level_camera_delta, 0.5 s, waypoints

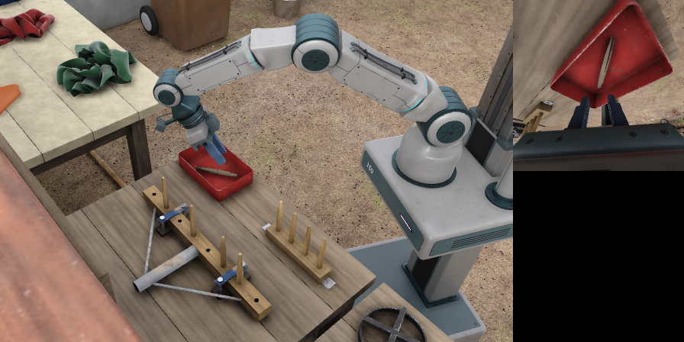R -60 882 970, 50 86 -6, 1 7 100, 30. Camera 963, 3 69 72, 100 -4 0

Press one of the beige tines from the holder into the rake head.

R633498402490447541500
